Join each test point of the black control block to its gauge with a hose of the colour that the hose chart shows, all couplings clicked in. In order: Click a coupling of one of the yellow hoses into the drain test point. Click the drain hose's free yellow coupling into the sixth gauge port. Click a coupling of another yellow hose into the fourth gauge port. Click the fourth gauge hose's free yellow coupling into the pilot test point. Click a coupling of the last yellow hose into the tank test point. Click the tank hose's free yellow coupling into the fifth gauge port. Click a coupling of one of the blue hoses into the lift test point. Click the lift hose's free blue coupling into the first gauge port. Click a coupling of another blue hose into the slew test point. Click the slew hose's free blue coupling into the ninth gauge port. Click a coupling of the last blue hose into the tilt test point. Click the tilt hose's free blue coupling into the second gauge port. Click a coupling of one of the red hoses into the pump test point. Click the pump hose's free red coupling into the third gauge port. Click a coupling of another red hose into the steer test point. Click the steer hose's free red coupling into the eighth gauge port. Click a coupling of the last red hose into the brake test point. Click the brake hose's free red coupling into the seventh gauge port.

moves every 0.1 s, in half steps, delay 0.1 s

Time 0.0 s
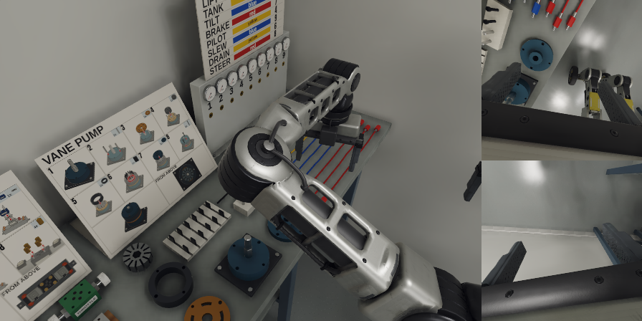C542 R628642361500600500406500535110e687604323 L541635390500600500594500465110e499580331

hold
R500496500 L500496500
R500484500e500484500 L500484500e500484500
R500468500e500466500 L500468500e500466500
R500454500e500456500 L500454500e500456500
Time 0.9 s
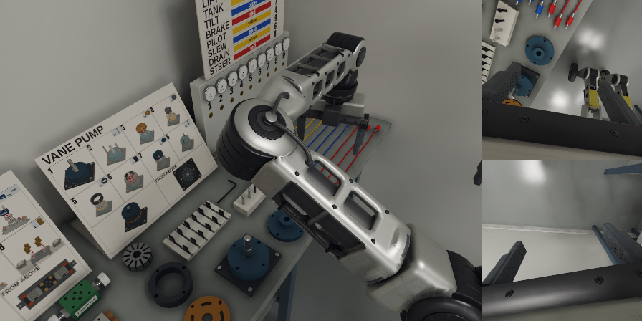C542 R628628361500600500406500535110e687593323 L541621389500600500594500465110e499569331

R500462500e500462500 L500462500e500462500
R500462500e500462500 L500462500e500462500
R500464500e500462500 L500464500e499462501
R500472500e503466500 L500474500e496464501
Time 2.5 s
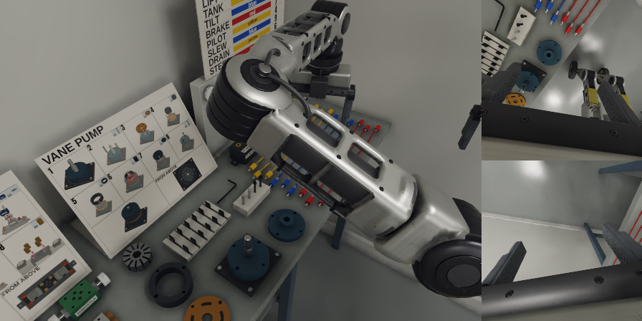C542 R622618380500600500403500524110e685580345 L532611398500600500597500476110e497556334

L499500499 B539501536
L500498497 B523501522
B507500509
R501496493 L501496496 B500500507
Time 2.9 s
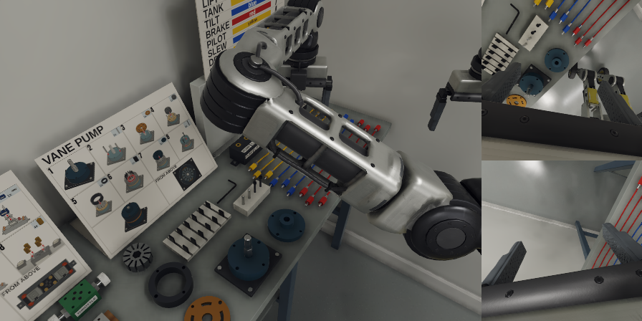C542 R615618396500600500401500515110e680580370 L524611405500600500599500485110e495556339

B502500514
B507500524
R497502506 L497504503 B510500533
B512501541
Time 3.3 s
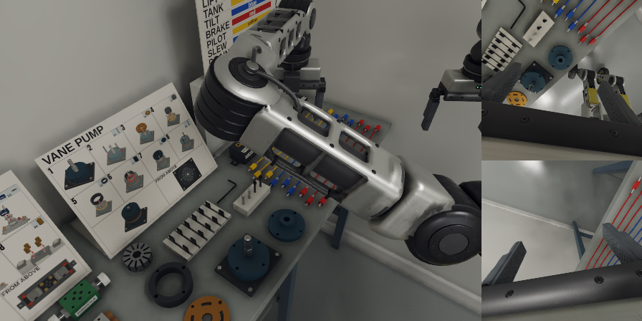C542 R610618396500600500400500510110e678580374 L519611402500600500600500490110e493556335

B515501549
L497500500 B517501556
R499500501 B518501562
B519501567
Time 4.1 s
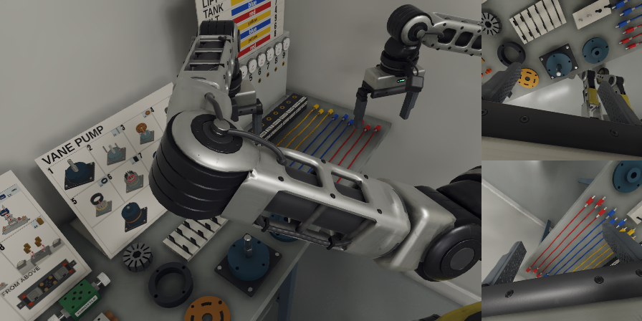C542 R571617405500600500404500472110e644580408 L484611376500600500596500528110e485556306

R499500499 B523502581
B523502581
B523501580
B523501578
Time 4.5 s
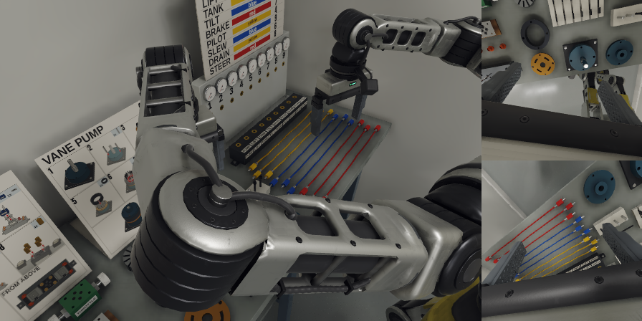C542 R545617402500600500414500450110e615580423 L468611352500600500586500551110e486556285

B522501574
B520502570
B518502565
B517501559
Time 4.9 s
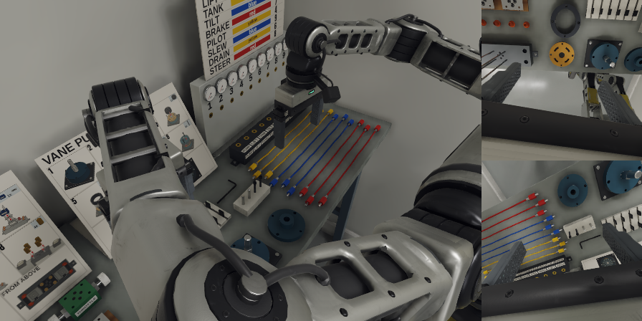C542 R523618394500600500427500432110e585580431 L459611329500600500573500568110e492556267

B515500553
B513500546
R501500501 B511501537
L500500500 B509501529
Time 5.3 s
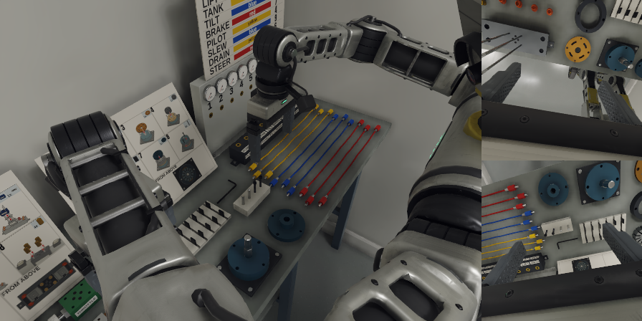C542 R509617386500600500438500421110e564580432 L456611312500600500561500579110e498556255

B506500521
L500500503 B503499512
hold
R501500501
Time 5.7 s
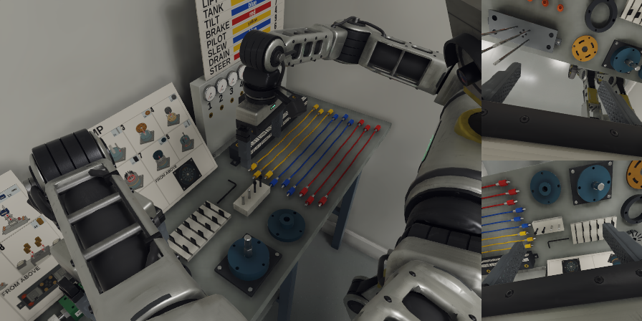C542 R504618383500600500443500418110e555580431 L455611306500600500557500582110e501556250

hold
L500500500
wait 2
R508518494486504494460e511502514
R518538487470508487460e520522528
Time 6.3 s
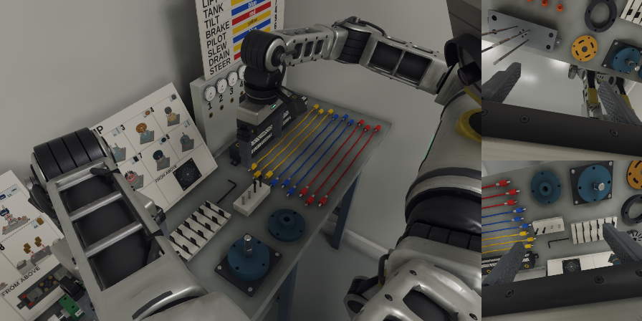C542 R504618383500600500443500418110e555580431 L455611306500600500557500582110e501556251

R527548482453514482460
R531548474442518479460
R531542472436524479461
R530530470435528478500
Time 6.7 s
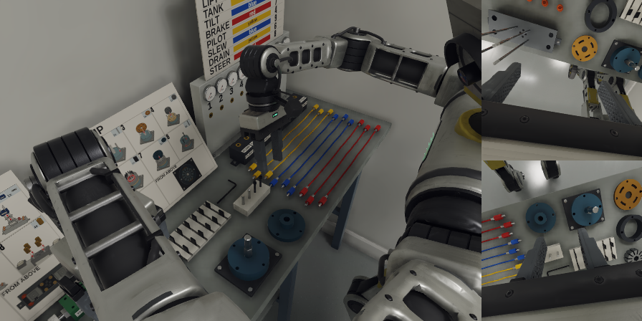C542 R510627379510594468434482427032e561591439 L455611306500600500557500582110e501556251

R524518476435532478500e555596527
R518508484438536478500e565594522
R511498494441542478500e571580519
R506490503442544476500e575566518
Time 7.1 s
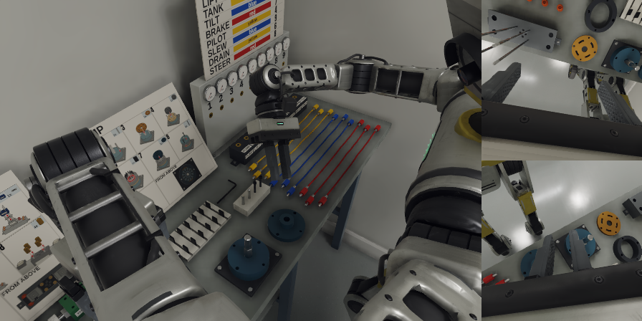C542 R515631374510566425415466459022e573611445 L455611306500600500557500582110e501556251

R496486516445546476500
R490484527449550478500
R486482542452554478500
R483484557455556478500
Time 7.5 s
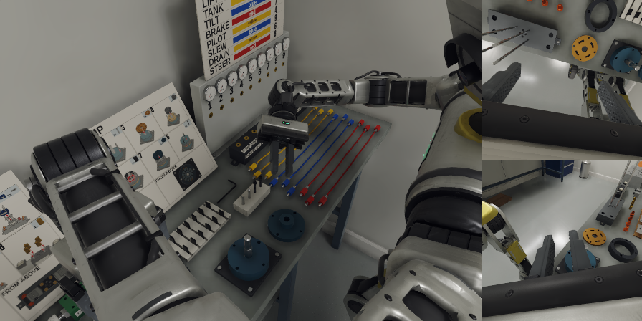C542 R515629377487529405403474505022e590624448 L455611306500600500557500582110e501556251

R479488572459558476500
R476492584462560476500
R479498598465562476500
R482504609469562475500
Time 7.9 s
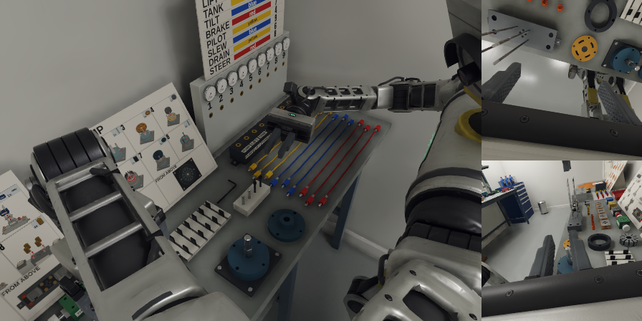C542 R510626392449505414414500551022e609629450 L455611306500600500557500582110e501556251

R488508615473562476500
R493512617479560479500
R499518617483556480500
R503520619484554482500
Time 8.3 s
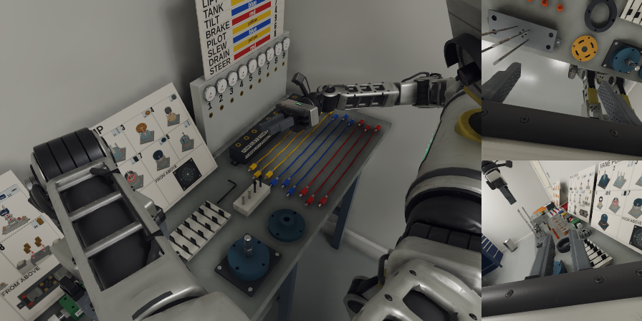C542 R508627417416503445448527581022e626626451 L455611306500600500557500582110e501556251

R510520617486552480500
R516522617489550480500
R522524614491548483500
R527524614491548483500
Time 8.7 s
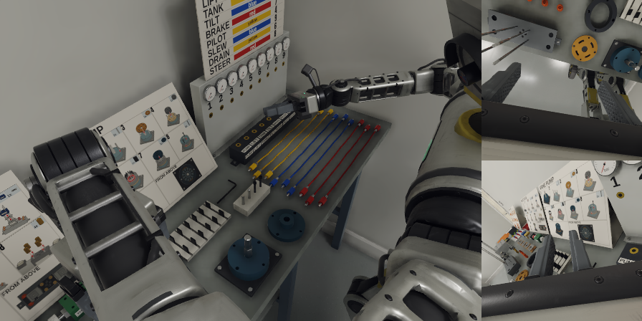C542 R510632443403512481487541590022e635616453 L455611306500600500557500582110e501556251

R532524613493548484500
R537524613494548483500
R543526610494548483500e510462504
R549526610496546484500
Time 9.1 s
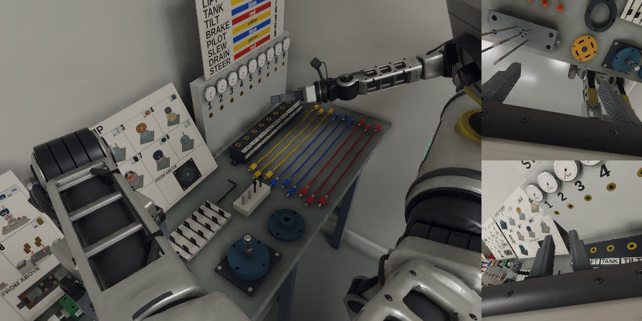C542 R517637467404524515525545586022e638604456 L455611306500600500557500582110e501556251

R553530603494546483500
R556526603494548483500
R560526599494548483500
R564526597496548484500
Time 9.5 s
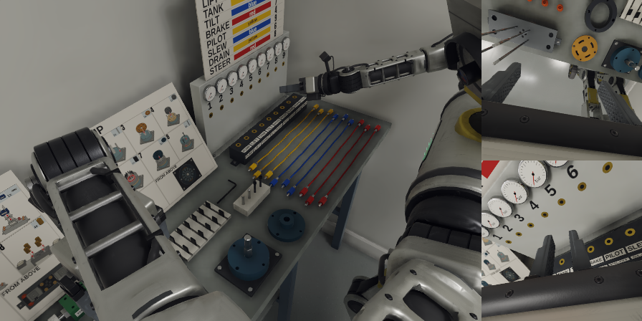C542 R528643491419536546558544569022e640600456 L455611306500600500557500582110e501556251

R568528593494550483500
R571530590494552483500
R574532585491554483500
R578536580490556482500
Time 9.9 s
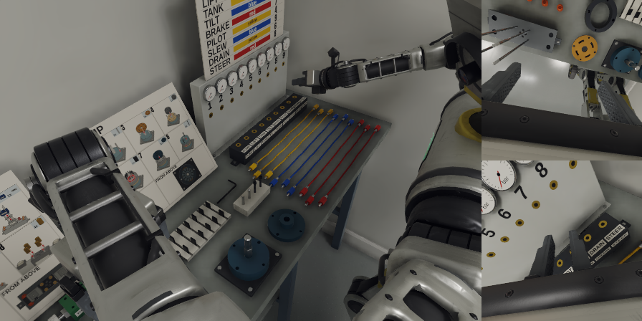C542 R543649512446547570584537540022e639600456 L455611306500600500557500582110e501556251

R580544573486562480500
R579552562483566480500
R565558542479568479500
R548560522474568480500
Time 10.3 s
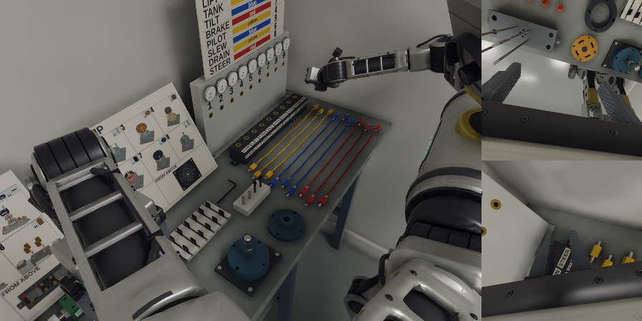C542 R560659528489560579597525494022e630604458 L455611306500600500557500582110e501556251

R523556500472560483500e395526500
R504550484472550486500e394520493
R490536479476536490500
R487524479483524494500
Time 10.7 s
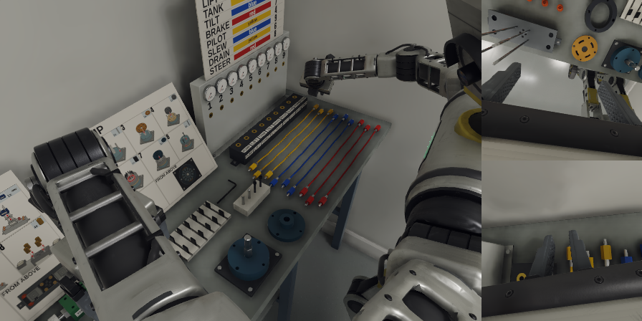C542 R567671529530573561586507449022e608609458 L455611306500600500557500582110e501556251

R493510487492514497500
hold
R499500501
hold
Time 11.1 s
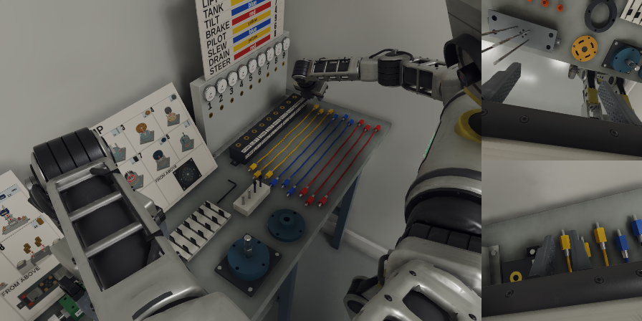C542 R565674526539577550579500439022e599611456 L455611306500600500557500582110e501556251

hold
R501522499501500499500
R501544499
R500544500501498499500
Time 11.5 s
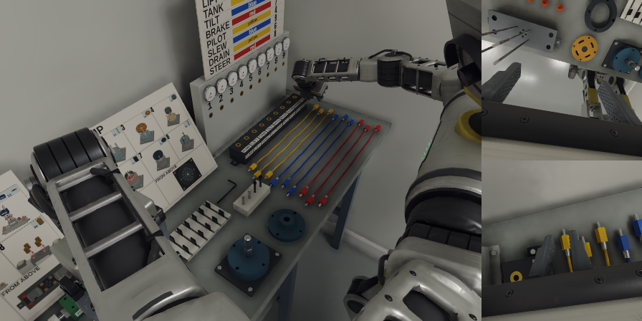C542 R565676526539577551579500439022e598612456 L455611306500600500557500582110e501556251

R500530500
R500524500
R500520500
R500512500
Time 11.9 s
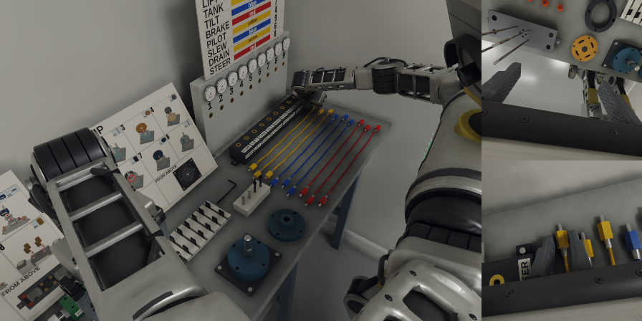C542 R565683526539576551579500439022e595616454 L455611306500600500557500582110e501556251

hold
hold
R500500500500500500478
hold
hold
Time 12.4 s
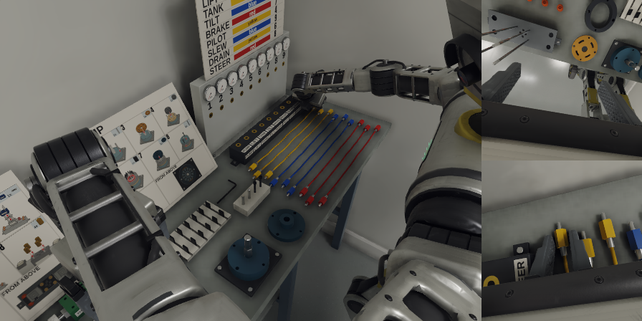C542 R565685526539576551579500439022e594617453 L455611306500600500557500582110e501556251

hold
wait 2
R497474500501504507500
R494450497503508517500
R492446497504516535500
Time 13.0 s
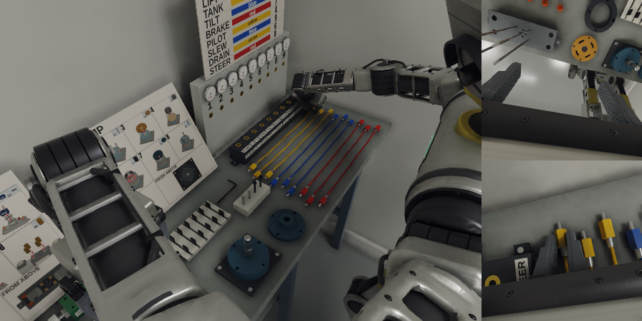C542 R565683526538577551579502438015e596616454 L455611306500600500557500582110e501556251

R487458496506524551500
R484464496504528558500
R482468493503528559500
R480470492500528559500
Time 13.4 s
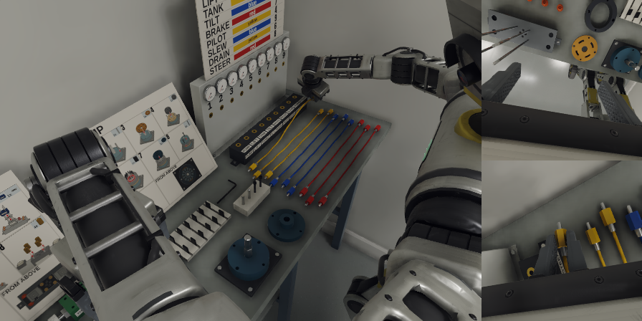C542 R562673525519585550563529428015e610611458 L455611306500600500557500582110e501556251

R482472490496530558500
R482476490493530558500
R480480489490530558500e552486496
R480480486488528558500
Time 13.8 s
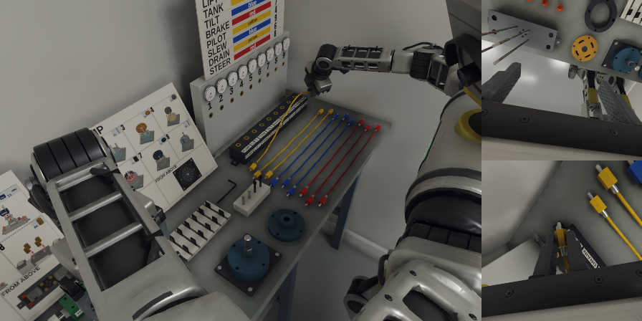C542 R558667523491588547527548417015e623609458 L455611306500600500557500582110e501556251

R480482486486528557500
R480486483482528555500
R479486485479528555500
R477488483478526557500
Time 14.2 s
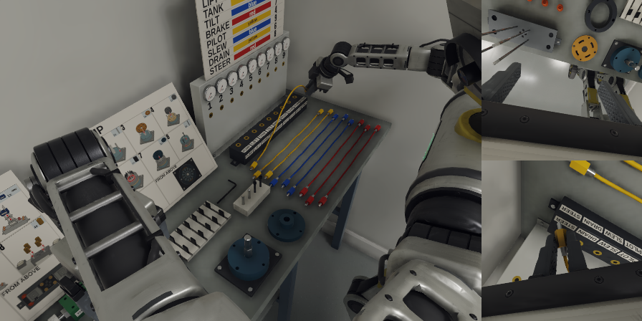C542 R554663520464583543488542410015e633607457 L455611306500600500557500582110e501556251

R473492485476524555500
R455498495473522552500
R438506509475518545500
R439522516483512528500
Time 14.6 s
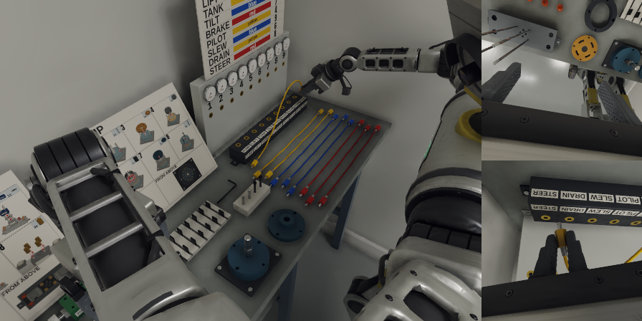C542 R547661517439570538459513410015e637607455 L455611306500600500557500582110e501556251

R452530520
R473520513
hold
R500502500500500500500
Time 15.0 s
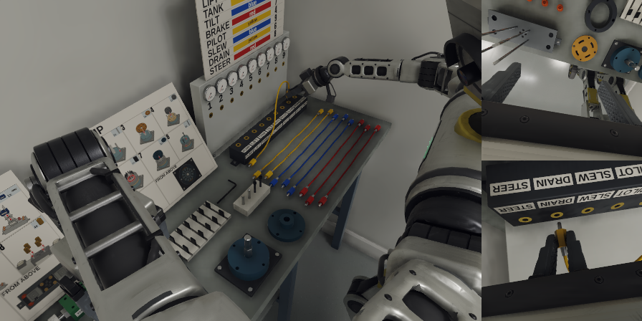C542 R536666520433565536453501412015e628615455 L455611306500600500557500582110e501556251

hold
R500500500
hold
hold
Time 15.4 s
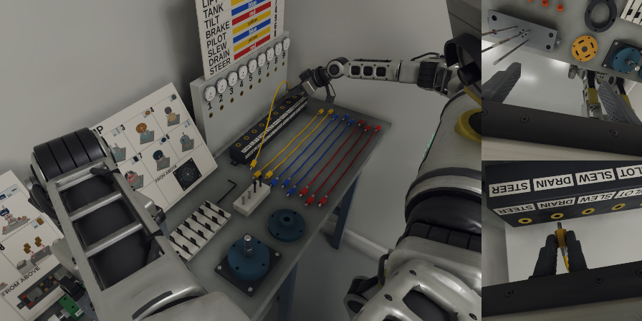C542 R536666521433565536453501412015e627615455 L455611306500600500557500582110e501556251

hold
R503500500
hold
hold
hold
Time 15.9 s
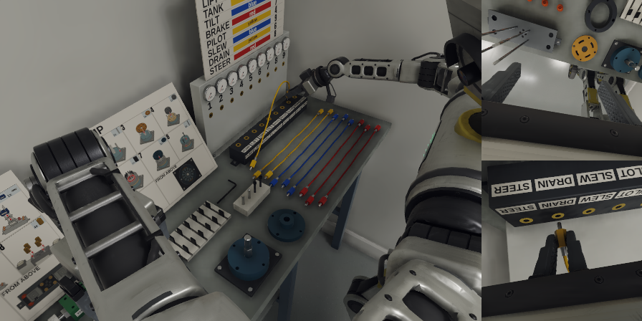C542 R537666521433565536453501412015e628615455 L455611306500600500557500582110e501556251

R501504499
R503510497499500501500
R503516497
R501518499
R501522499499500499500
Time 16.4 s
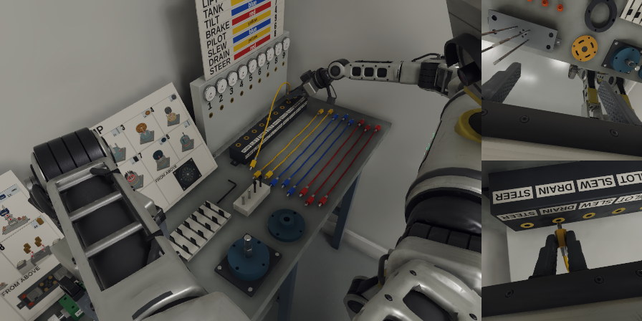C542 R537668520433564536453500412015e628616455 L455611306500600500557500582110e501556251

R503526497499500496500
R506538497496498493500
R508550494493498490500
R510558493
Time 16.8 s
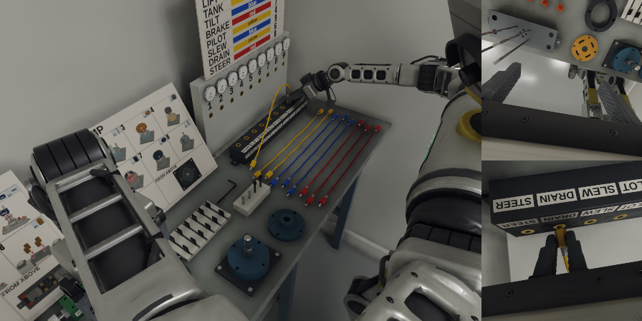C542 R537670520432564536453500412015e627617455 L455611306500600500557500582110e501556251

R510566493493500487500
R510566493
R510556493
R506538494494498489500e493500501
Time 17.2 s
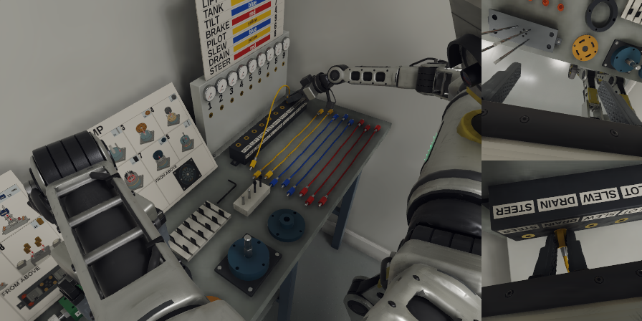C542 R537671520432563536453500412015e626618454 L455611305500600501557500582110e501556251

R503520497496498493500e499492504
R501506499499500496500
R499494501501500499500
R499492501
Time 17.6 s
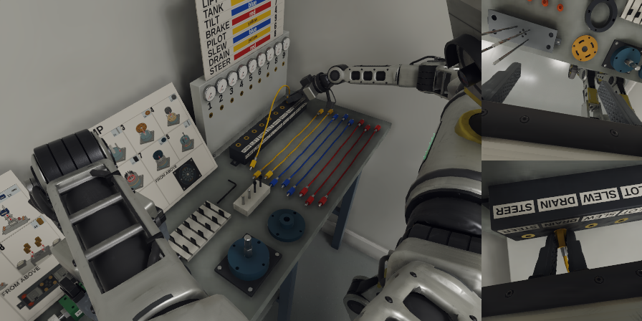C542 R537671520432563536453500412015e627617455 L455611306500600500557500582110e501556251

R499492501500500500500
hold
hold
R501492499501500501510
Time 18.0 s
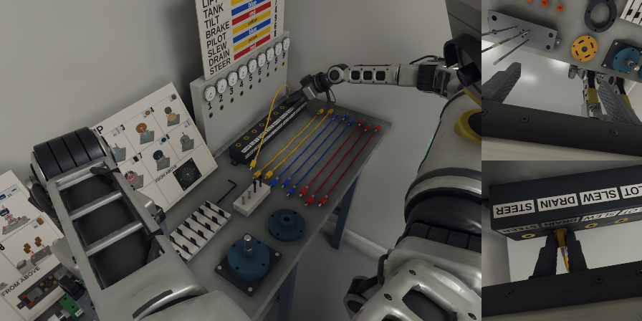C542 R537671520432564536453500412015e627617455 L455610306500600500557500582110e501556251

R507492496500500500507
R521482490
R537474480499498496500
R551452471500490483500
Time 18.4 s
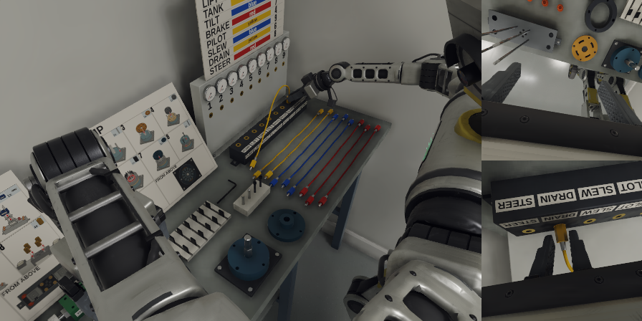C542 R539669519432564536453500412022e630615455 L455611306500600500557500582110e501556251

R559434463501482470500
R548432452501472465500
R528442443501464462500
R497458432506460463500
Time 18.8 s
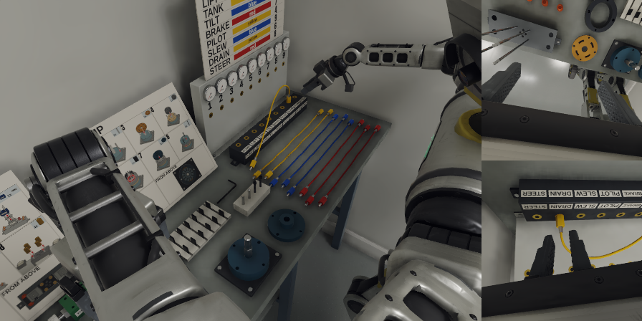C542 R550656511441575529465509407022e641603455 L455611306500600500557500582110e501556251

R467472422508456469500
R442488414508454475500
R429496413508456480500
R423500410508458486500
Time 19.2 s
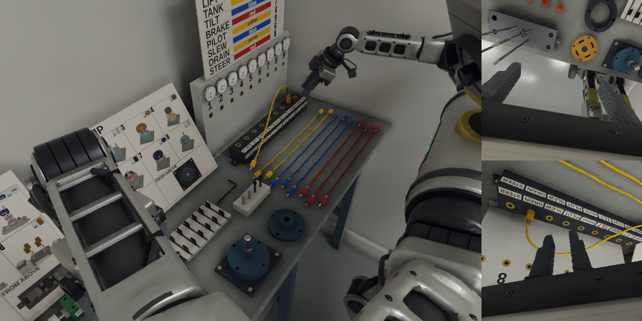C542 R544649495453587517499519402022e636603457 L455611306500600500557500582110e501556251

R423500410508460489500e434514510
R423500410507464490500e428514507
R425500411506468491500
R423502410504470493500
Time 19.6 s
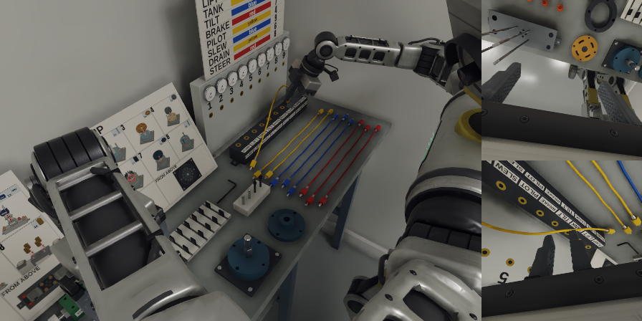C542 R528649476458590509530523408022e622607459 L455611306500600500557500582110e501556251

R425502411503472494500
R426510413503470494500
R428520417504464496500
R442536434504456499500
